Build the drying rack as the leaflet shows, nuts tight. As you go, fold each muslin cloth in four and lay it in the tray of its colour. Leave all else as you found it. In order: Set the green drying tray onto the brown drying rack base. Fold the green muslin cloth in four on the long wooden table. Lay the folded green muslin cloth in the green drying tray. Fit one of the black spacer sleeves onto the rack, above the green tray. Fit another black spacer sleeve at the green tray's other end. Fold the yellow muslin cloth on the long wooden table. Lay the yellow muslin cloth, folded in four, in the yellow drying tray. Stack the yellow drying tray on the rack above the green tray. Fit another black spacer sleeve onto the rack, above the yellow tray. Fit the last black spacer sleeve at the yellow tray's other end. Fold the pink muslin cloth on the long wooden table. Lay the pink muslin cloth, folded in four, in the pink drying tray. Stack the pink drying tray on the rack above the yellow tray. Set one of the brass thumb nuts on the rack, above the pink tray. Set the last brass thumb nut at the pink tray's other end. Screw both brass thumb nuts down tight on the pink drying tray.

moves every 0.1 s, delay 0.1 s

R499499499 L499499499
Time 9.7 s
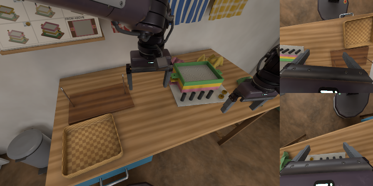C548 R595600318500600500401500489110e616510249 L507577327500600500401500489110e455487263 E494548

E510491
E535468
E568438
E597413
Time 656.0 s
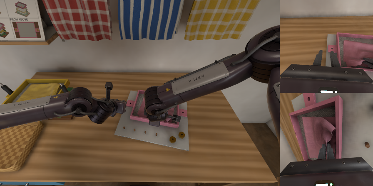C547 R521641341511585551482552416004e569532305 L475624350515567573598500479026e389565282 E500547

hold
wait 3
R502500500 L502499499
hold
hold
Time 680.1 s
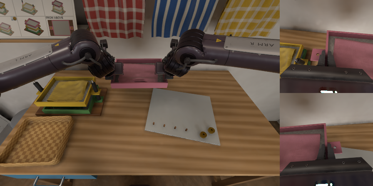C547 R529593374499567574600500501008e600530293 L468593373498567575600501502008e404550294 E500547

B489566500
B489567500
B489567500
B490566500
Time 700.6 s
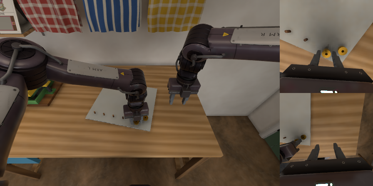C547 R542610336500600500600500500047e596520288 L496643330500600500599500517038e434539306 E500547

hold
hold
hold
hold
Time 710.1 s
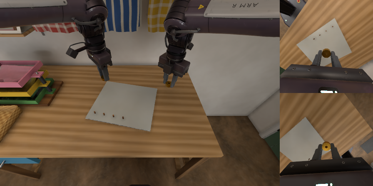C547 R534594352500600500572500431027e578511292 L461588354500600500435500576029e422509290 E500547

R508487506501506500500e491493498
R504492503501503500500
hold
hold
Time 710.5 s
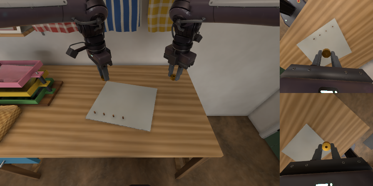C547 R538588355500600500565500424027e577507290 L461588354500600500435500576029e422509290 E500547

hold
hold
hold
R500500498
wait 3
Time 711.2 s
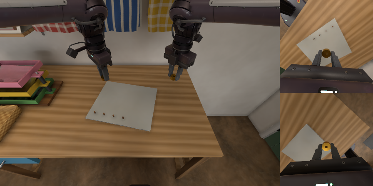C547 R538588355500600500565500424027e577507290 L461588354500600500435500576029e422509290 E500547

R500499498
B501504500
B502511500
L499500499 B502518500
B503523500
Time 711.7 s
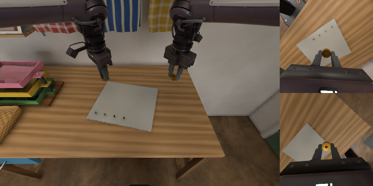C547 R537588355499600500565501424027e576507290 L461588355500600500435500576029e421509290 E500547

B504528500
B505533500
B506537500
B506542500
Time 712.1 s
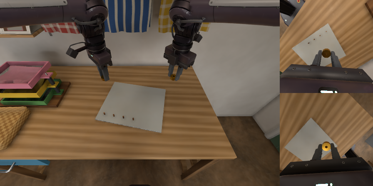C547 R537588355500600500565500424027e578507290 L461588355500600500435500576029e424509289 E500547

B507547500
B507551500
B508554500
B508557500
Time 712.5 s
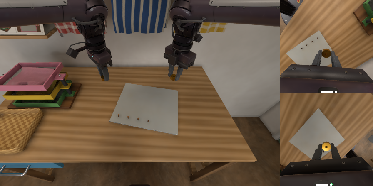C547 R537588355500600500565501424027e576507290 L461588355500600500435500576029e421509290 E500547

B509560500
B509563501
B510565500
B510567500
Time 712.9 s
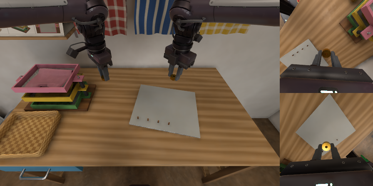C547 R537588355500600500565500424027e576507290 L461588355500600500435500576029e421509290 E500547

B510567500
B510568500
B510568500
B509568500
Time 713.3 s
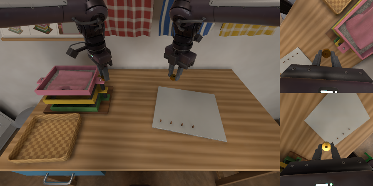C547 R538588355500600500565500424027e577507290 L461588355501600500435500576029e422509290 E500547

B509567500
B510565500
B510564500
B509562501
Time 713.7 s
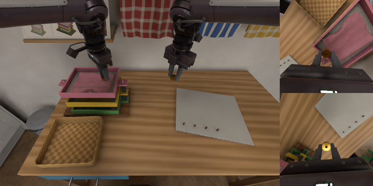C547 R538588355500600500565500424027e577507290 L461588355501600500435500576029e422509290 E500547

B508559500
B508555500
B508552500
B507549500
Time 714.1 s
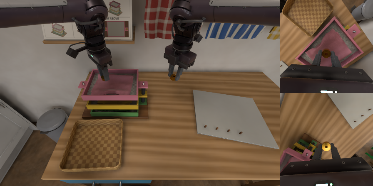C547 R538588355500600500565500424027e577507290 L461589354501600500435500576029e423509290 E500547

B506544500
B506539500
B505535500
B504530500
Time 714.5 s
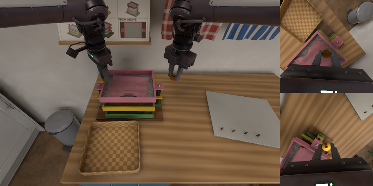C547 R538588355500600500565500424027e577507290 L461588354501600500435500576029e423509290 E500547

B504525500
B503519500
B502513500
B501508500
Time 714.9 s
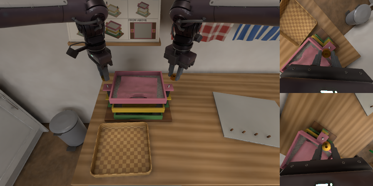C547 R538588355500600500565500424027e578507289 L462588354501600500435500576029e423509289 E500547

hold
hold
hold
hold
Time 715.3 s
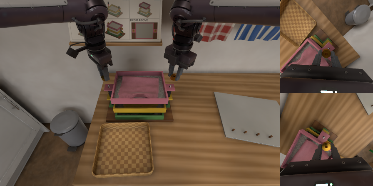C547 R538588355500600500565500424027e577507290 L461588354500600500435500576029e422509290 E500547

hold
R499501500 L499501500
R499503501 L500503501
R500505502 L501505503
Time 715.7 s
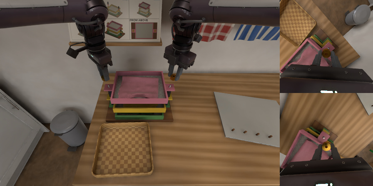C547 R537589355500600500565500424027e577507290 L461589355500600500435500576029e422509290 E500547

R500507503 L501507505
R500508503 L501508506
R499509503 L501508506
R499509503 L501509504
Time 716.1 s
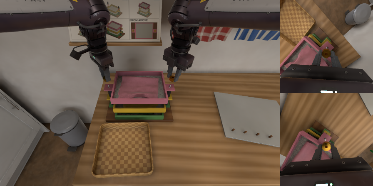C547 R537592357500600500565500424027e576509291 L462592358500600500435500576029e424511292 E500547

R499510502 L500510502
R500510500 L500510500
R500509499 L500509499
R500507498 L500507499
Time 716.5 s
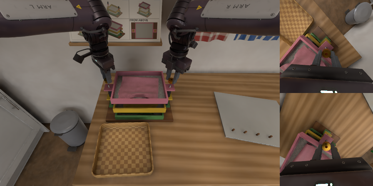C547 R537596358500600500565500424027e575512293 L462596359500600500435500576029e424513294 E500547

R500504499 L500505499
R500502499
hold
hold
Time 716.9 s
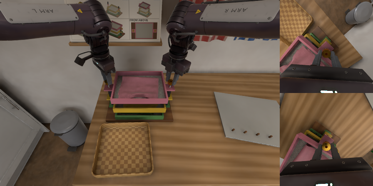C547 R537599358500600500565500424027e576513294 L462599359500600500435500576029e424515294 E500547

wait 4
L499499498
hold
hold
hold
L500500499
R501500498
